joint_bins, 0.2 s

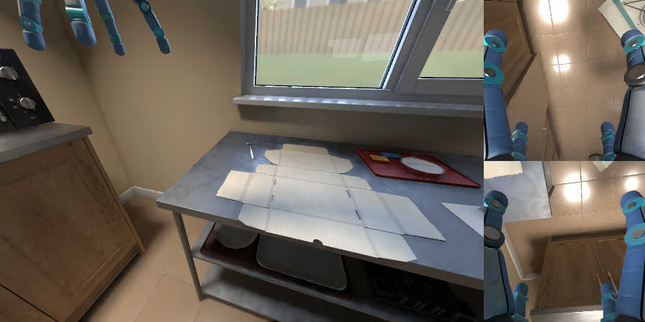R joints 95 9 -47 58 78 -112 -24, 480 37 369, 0 0 -100, 0 100 0, 126, tips 0 -73 123, 72 0 123, 0 72 123, -72 0 123. L joints 43 85 -29 110 -86 101 -54, 391 433 292, 0 0 -100, 0 -100 0, 126, tips 0 73 123, 73 0 123, 0 -73 123, -73 0 123. Torso joints 500. Base. Head -22 30. Camera 159 -34 339, 80 -32 -50, -37 -93 0

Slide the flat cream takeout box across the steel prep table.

128 128 128 128 128 128 128 255 128 128 128 128 128 128 128 128 128 128 128 128 128 128 128 128 128 128 129 255 128 128 128 128 128 128 128 128 128 128 128 128 128 127 132 102 128 128
